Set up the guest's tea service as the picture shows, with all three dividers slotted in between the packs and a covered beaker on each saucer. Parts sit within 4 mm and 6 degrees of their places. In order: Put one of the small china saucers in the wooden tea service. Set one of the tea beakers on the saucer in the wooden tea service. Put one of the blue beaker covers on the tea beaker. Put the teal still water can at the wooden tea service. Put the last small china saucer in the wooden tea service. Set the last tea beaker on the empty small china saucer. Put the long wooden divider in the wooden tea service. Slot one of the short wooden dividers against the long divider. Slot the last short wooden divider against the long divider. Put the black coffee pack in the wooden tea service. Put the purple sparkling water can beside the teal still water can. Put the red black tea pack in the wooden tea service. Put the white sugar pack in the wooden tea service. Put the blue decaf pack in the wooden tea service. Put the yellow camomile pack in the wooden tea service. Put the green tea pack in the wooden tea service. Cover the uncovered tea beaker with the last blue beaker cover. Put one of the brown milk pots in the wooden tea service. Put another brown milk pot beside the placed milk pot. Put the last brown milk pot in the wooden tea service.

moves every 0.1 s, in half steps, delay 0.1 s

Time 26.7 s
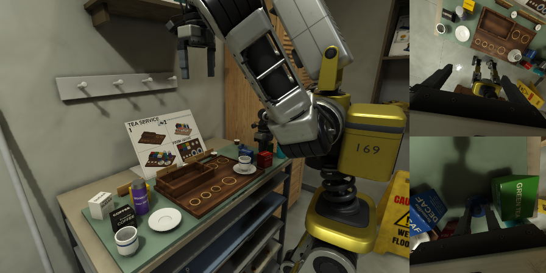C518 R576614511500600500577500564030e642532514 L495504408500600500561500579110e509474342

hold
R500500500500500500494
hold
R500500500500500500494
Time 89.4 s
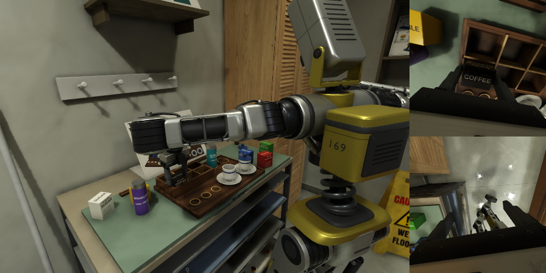C518 R659577489500600500581500441110e714536444 L468604434500600500571500570070e467533364

L483412484500498500500
L466400467500496500500
L438420441500494500500e520486447
L416450421500494500500e528488440
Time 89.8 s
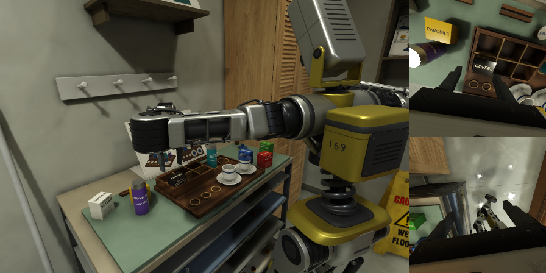C518 R659577489500600500581500441110e714536445 L462586430500600501570500571070e469530359

L405480410500492500500e529486445
L407496411498492500495e527482454
L426506429498494500500e517488473
L448508451500496500500
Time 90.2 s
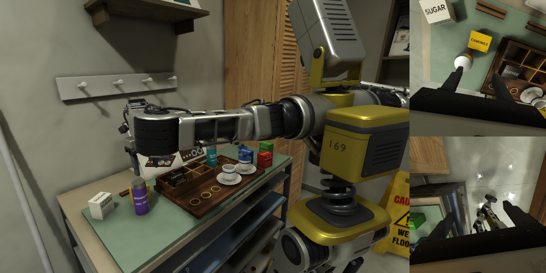C518 R659577489500600500581500441110e714536444 L443582411501600500566499575065e475527347

L472508474
hold
hold
hold
